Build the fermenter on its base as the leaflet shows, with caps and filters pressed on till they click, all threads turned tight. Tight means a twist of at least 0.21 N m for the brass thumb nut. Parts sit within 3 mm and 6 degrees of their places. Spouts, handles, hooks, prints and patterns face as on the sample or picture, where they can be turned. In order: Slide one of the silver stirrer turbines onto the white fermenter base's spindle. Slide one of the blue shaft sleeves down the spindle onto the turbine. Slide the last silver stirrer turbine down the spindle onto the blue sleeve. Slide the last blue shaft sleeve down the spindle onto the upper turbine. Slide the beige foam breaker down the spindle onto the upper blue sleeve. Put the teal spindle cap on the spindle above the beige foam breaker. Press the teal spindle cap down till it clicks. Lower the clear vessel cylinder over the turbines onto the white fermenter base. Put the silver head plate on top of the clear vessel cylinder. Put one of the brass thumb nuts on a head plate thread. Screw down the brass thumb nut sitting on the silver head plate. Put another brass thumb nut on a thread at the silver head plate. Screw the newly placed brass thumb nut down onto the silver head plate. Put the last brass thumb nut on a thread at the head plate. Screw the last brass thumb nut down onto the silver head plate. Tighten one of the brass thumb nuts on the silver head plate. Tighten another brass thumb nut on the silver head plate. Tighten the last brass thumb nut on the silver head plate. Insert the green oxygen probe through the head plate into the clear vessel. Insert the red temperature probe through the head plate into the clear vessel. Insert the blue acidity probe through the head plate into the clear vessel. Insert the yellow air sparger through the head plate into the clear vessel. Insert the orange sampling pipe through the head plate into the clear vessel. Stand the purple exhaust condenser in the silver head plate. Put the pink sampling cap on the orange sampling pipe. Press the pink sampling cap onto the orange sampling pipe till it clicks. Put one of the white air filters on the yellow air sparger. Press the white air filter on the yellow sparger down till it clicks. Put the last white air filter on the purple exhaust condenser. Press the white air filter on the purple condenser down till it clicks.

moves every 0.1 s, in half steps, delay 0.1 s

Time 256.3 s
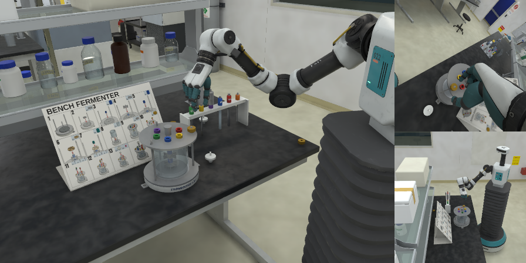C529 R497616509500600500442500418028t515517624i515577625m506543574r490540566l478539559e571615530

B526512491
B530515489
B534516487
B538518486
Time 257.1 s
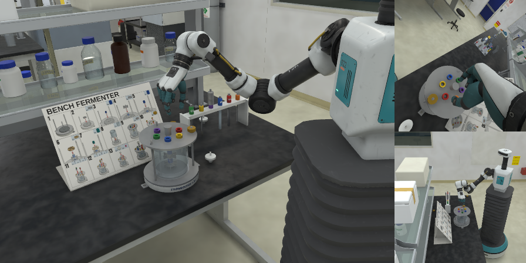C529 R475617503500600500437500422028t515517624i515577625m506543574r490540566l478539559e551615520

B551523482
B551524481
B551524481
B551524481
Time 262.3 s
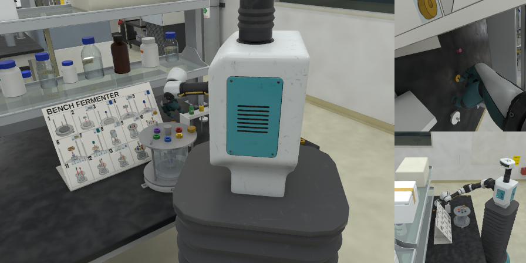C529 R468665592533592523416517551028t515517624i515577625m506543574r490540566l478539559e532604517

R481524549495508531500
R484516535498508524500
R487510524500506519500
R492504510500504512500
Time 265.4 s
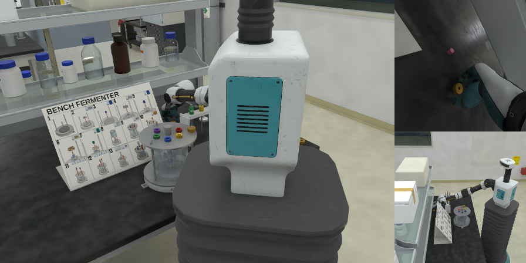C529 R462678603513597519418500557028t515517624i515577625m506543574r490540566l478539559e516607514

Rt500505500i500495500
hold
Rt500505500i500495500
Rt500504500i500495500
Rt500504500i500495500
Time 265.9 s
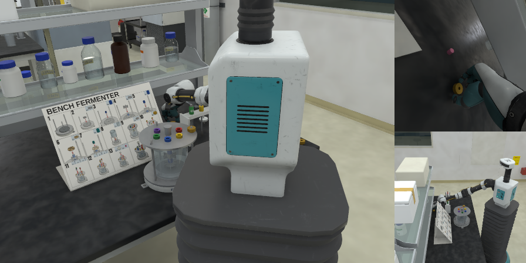C529 R462678603513597519418500557020t515522624i515571625m506543574r490540566l478539559e515607514

Rt500504500i500495500
Rt500504500i500495500
Rt500504500i500495500
Rt500501500i500499500
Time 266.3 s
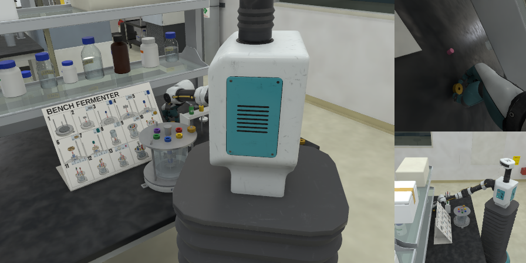C529 R462678603513597519418500557014t515525625i515566626m506543574r490540566l478539559e515607514

Rt501507498i501493498m500500499r500500499
Rt501514496i501487496m500500497r500500497l501500497
Rt501518495i502483495
R501492495i502484495m500500497r500500497
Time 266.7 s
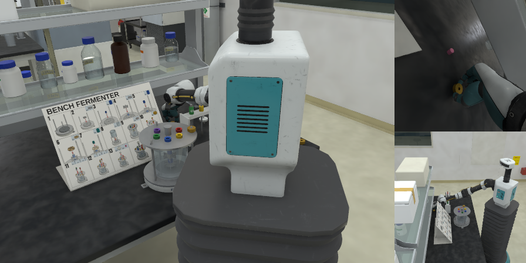C529 R462678603513597519418500557012t515527624i515565625m506543571r490540564l479539557e515607514

R501474495i503483495m500500497r500500497l501501497
R503456493t502517495m500500497
R508448483500504500500m500500497r500500497
R512456467498510501500m500500497r500500497l500500498
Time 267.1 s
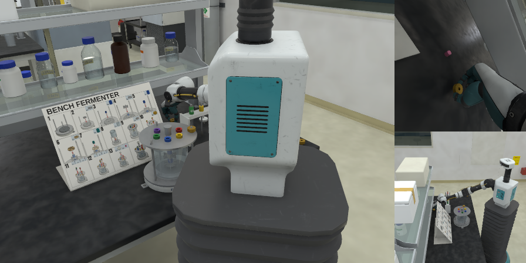C529 R462672602513597519418500557012t514527624i516565625m507544568r490540560l479540554e523606516

R511462453497514502500
R508466451497518502500m500500497r500501497l500500498
R503468451498522501500
R500466451500524500500
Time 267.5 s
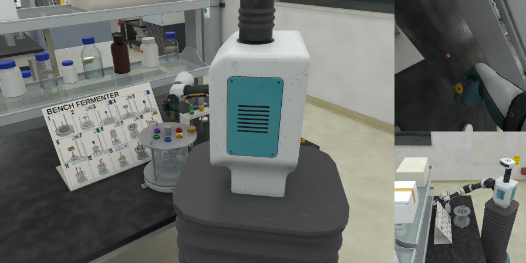C529 R464665593514598516425500567012t514527624i516565625m507544564r490541557l479540552e537602518

R500462446502528499500m500501498r499501499l500501499
R499456444502532499500
R499450440504538500500
R499442437505540501500t503517496r500502499l500501499
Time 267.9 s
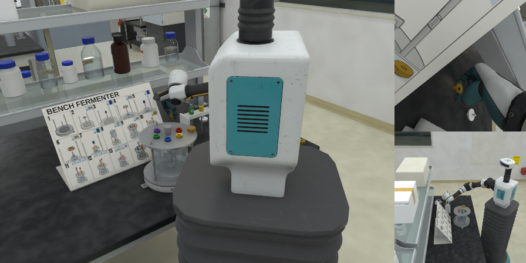C529 R464658583518597515441498581012t514527624i516565625m507545563r490542556l478541551e543597521

R501436429507540500500
R504430425509538499500
R503428416509534499500
R502424410509526499500
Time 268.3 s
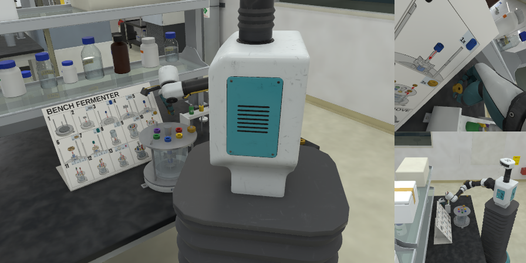C529 R464645568521597516464492593012t515527624i516565625m507545563r490543556l478542550e544593522

R491426407505506497500
R476432411501488495500
R464446426497474495500
R456462443492464495500
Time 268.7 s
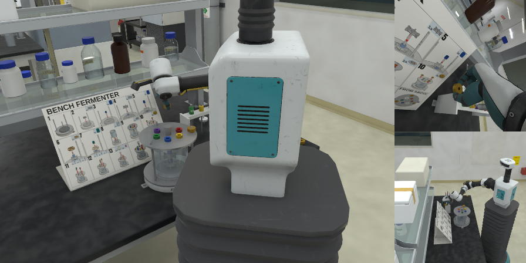C529 R461632551521596519460491591012t515527624i516565625m507545563r490543556l478542550e541597521

R454472460492460495500
R453478465492460495500
R454482467492460498500
R455482469493458500500
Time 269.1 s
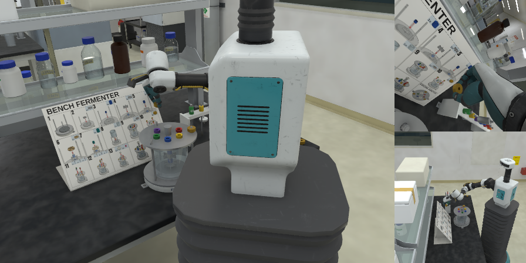C529 R453628545520596520439496579012t515527624i516565625m507545563r490543556l478542550e539599520

R457482472495458499500
R458486474495460499500
R458486474495460499500
R460486473496458500500
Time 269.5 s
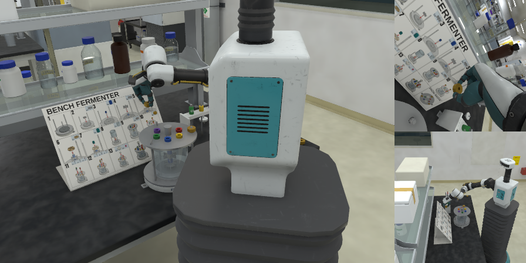C529 R444625539514597521417500556012t515527624i516565625m507545563r490543556l478542550e536598521

R460486473496458500500
R463486473498460501500
R465486472498460501500
R469486472498460501500
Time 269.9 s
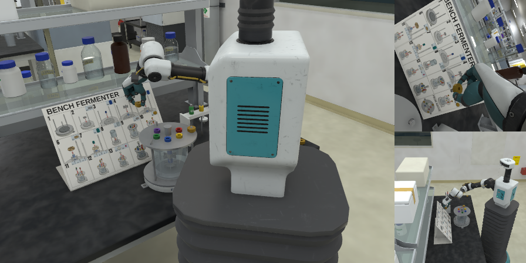C529 R437623535508597522405501531012t515527624i516565625m507545563r490543556l478542550e534598521

R472484470497460502500
R476484468498460504500
R483484464499464503500
R488486465501470502500
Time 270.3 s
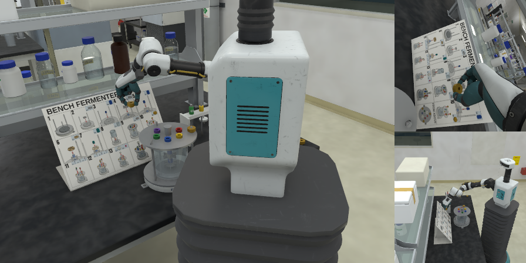C529 R432621529501597522400500504012t515527624i516565625m507545563r490543556l478542550e534594523

R492488467500476500500
R495490473500482500500
R497492480
hold
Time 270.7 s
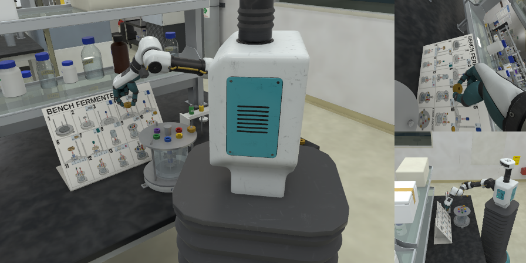C529 R431619524498597523400500491012t515527624i516565625m507545563r490543556l478542550e534592524

hold
hold
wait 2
R496498498
R493500500
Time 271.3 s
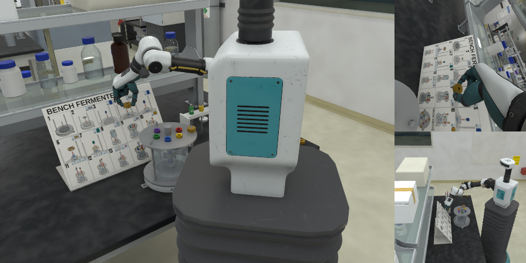C529 R432619524498597522400500491012t515527624i516565625m507545563r490543556l478542550e534592524

hold
hold
hold
hold
B498501500
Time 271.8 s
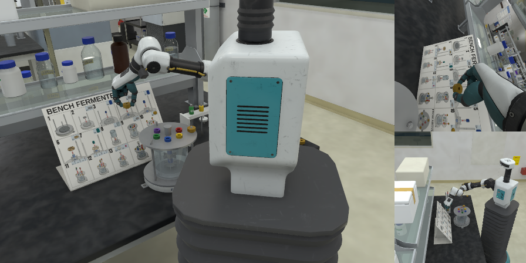C529 R431619524498597522400500491012t515527624i516565625m507545563r490543556l478542550e532596522

B491504500
B478508500
B465512500
B455515500
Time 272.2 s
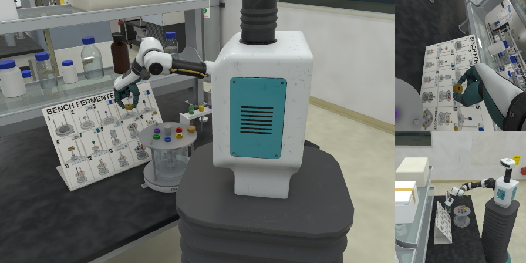C529 R434620522498598522400500491012t515527624i516565625m507545563r490543556l478542550e536595520

B447518500
B441520500
B438521500
B439521501
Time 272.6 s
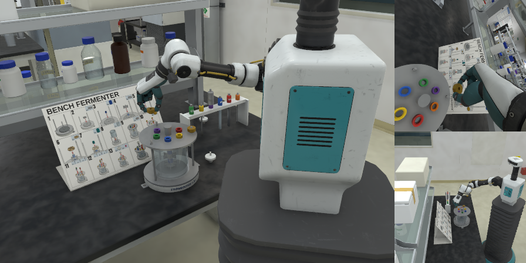C529 R458619509498597522400500491012t515527624i516565625m507545563r490543556l478542550e556594510

B442520501
B448518500
B456515500
B466512500
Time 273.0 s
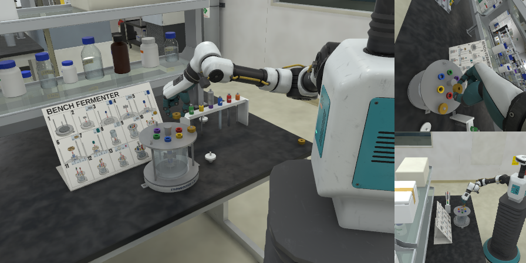C529 R482619495497597523400499491012t515527624i516565625m507545563r490543556l478542550e582596494

B478508500
B490503500
hold
hold
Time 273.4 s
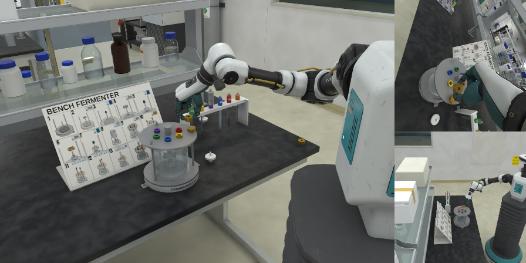C529 R487619493498597522400500491012t515527624i516565625m507545563r490543556l478542550e587597491

hold
hold
hold
hold
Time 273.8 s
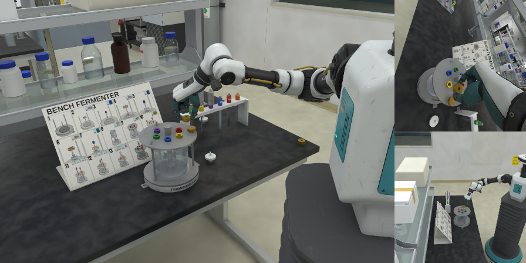C529 R486620493498597522400500491012t515527624i516565625m507545563r490543556l478542550e588596492

hold
hold
hold
R486490508
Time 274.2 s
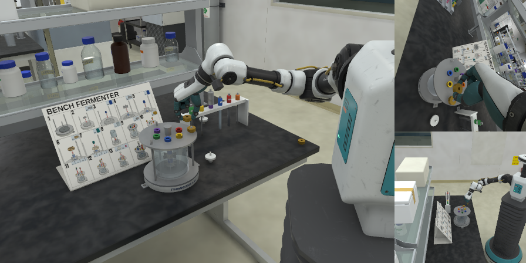C529 R487619493498597522400500491012t515527624i516565625m507545563r490543556l478542550e588595491

R476482519499500503500
R460484531
R449494543499500503500
R434508549499500503500
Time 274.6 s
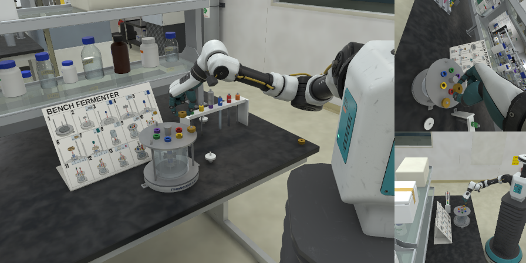C529 R480618499496598521400498491012t515527624i516565625m507545563r490543556l478542550e577604486

R427516554
R426522555502498499500
R430524550
R439526542503500498500
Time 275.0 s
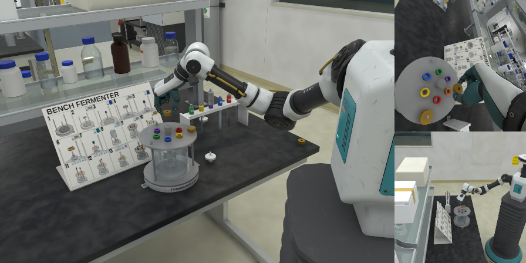C529 R465622510496598521401498490012t515527624i516565625m507545563r490543556l478542550e556610476

R451528535503500498500
R466526525503500498500
R480522517
R492512507
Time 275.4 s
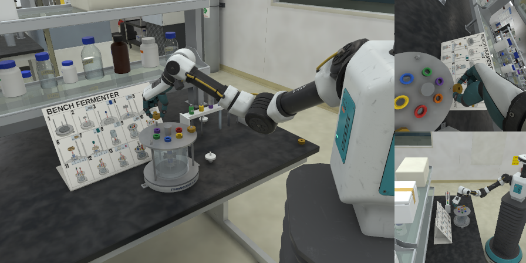C529 R457628516498598522401500490012t515527624i516565625m507545563r490543556l478542550e545608471

hold
R501496497
hold
hold
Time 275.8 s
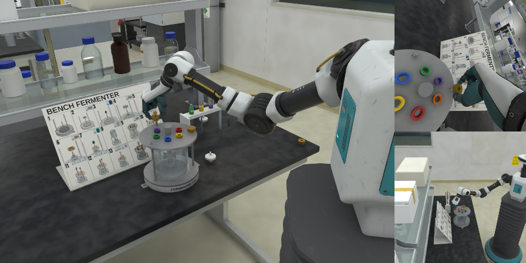C529 R457629516498597522401500490012t515527624i516565625m507545563r490543556l478542550e545608471

R503496498
R503498498
R505502497
R503504498
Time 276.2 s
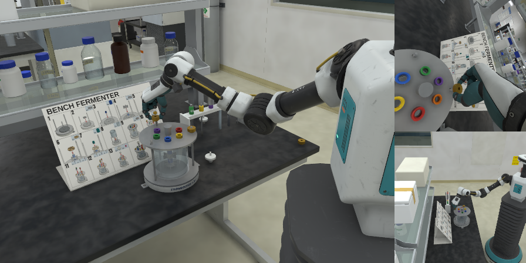C529 R457630516498597522400500490012t515527624i516565625m507545563r490543556l478542550e545609471

R502506496
R502506496
R502506496t501517495
R501508497
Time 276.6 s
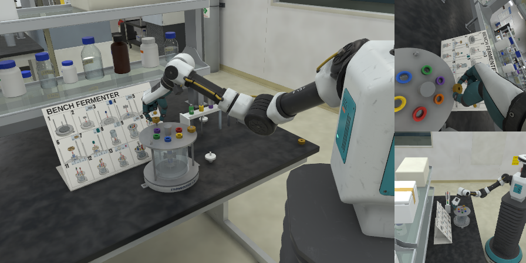C529 R457632516498597522400500490012t515527624i516565625m507545563r490543556l478542550e546609470

R501506497
R501506497
R502506499
R502506499
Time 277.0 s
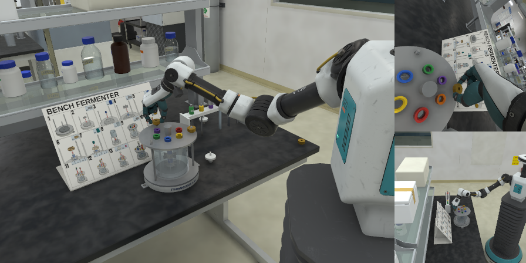C529 R457634516498597522400500490012t515527624i516564625m507545563r490543556l478542550e546610470

R502504499
hold
hold
R502496499
hold
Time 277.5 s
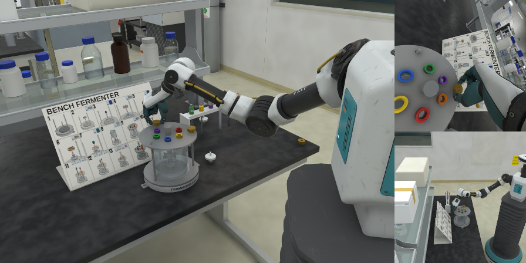C529 R457634516498597522400500490012t515527624i516564625m507545563r490543556l478542550e546610470

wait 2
Rt501511497i501491497
Rt500502500i500498500
Rt500498500i500502500
Rt500496500i500504500
Rt500493500i500508500m500500502r500499501l500499501
R501496497t500481500i500521500m500499506r500499502l501497503
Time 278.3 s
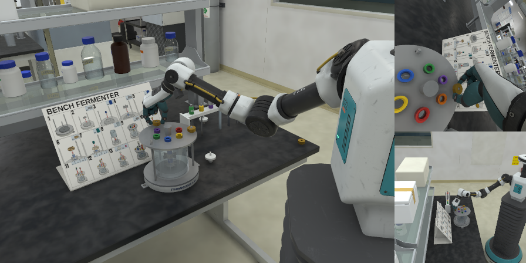C529 R457634516498597522400500490017t515523625i516567625m507545563r490543556l478542550e546610470

Rt500477500i500525500r500498506l500499504
Rt500483500m500500506r500499504l500499503
Rm500500506r500497504l501500506
Rr500499505l501499504
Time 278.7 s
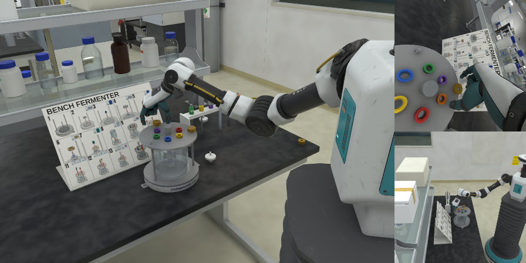C529 R457634516498597522400500490050t515502625i516592626m507544569r490541560l478540554e546610470

Ri499500500m500500503l501500504
R505498497r500501503
R508498498l500500501
R511498498r500500501
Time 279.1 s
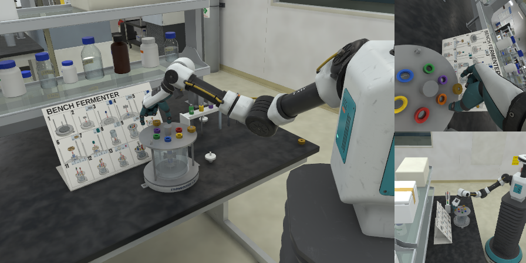C529 R457635516498597522400500490053t515500625i515593625m507544574r490540565l479539559e547610470

R511496498
R511496498
R511494498
R511494498
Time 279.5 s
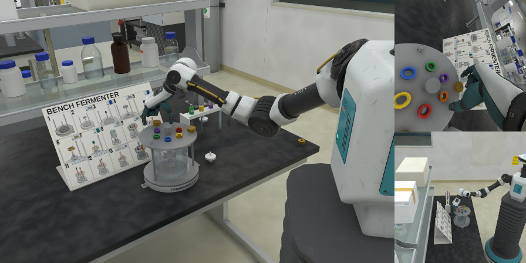C529 R459635516498597522400500490053t515500625i515593625m507544574r490540566l479539559e549611471

R512494500
R512496500
R511496498
R510496497
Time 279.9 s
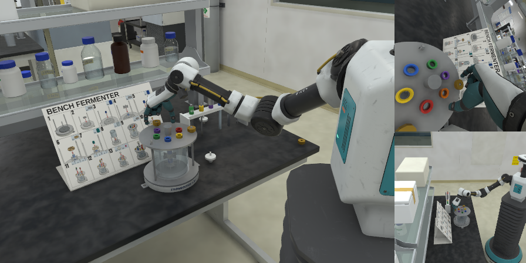C529 R461634517498597522400500490053t515500625i515593625m507544574r490540566l479539559e551611472

R511494498
R511494498
R511494498
R508496498
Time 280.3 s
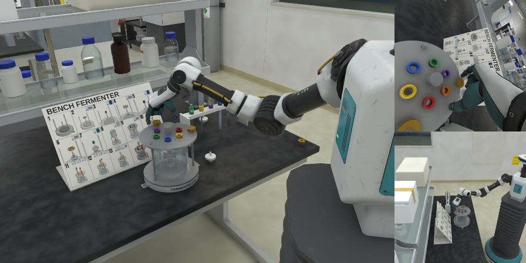C529 R463634517498597522400500490053t515500625i515593625m507544574r490540566l479539559e553611473

hold
R503496498
hold
R502496496
hold
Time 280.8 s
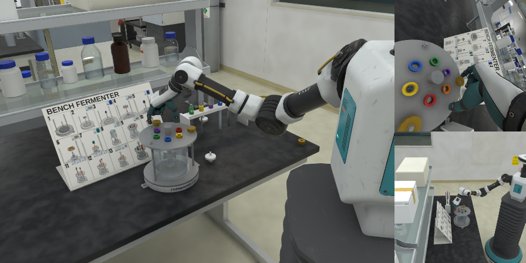C529 R463634517498597522400500490053t515500625i515593625m507544574r490540566l479539559e554611474

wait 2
R503496498
R506494499
hold
R505496497
hold
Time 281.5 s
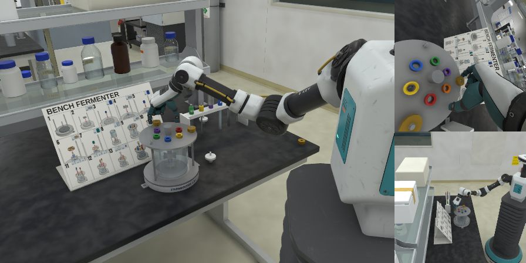C529 R464634517498597522401500490053t515500625i515593625m507544574r490540566l479539559e555611474

hold
hold
R513496506i501499500
R523494514
R526494519
